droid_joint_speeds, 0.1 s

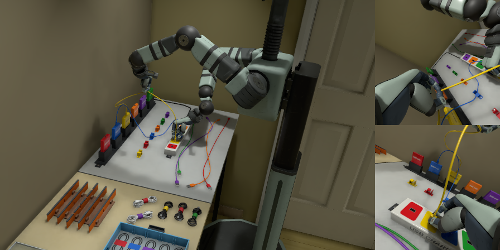R joints 83 16 53 116 16 60 -19, 402 47 46, 4 43 -90, 100 5 7, 0, tips 13 33 104, 14 46 105, 6 37 53, -9 37 46. L joints 126 -1 -2 74 -49 -35 -47, 558 61 247, -1 0 -100, -13 99 0, 0, tips 15 -33 91, 16 -44 92, 6 -38 53, -8 -36 47. Torso joints 769. Base. Camera -150 1527 945, 28 -84 -46, -93 -37 10

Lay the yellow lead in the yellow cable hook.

[0.01, 0.03, 0.03, 0.05, 0.06, 0.02, 0.03, 0.99, -0.013, -0.125, 0.064, -0.028, 0.120, 0.070, 0.000, 0.000, 0.000, 0.000, 0.000, 0.000, 0.01, 0.00, 0.00, 0.01, 0.00, 0.01, 0.00, 1.00, 0.000, 0.000, 0.000, 0.000, 0.000, 0.000, 0.000, 0.000, 0.000, 0.000, 0.000, 0.000, 0.000, 0.000, 0.000, 0.00]
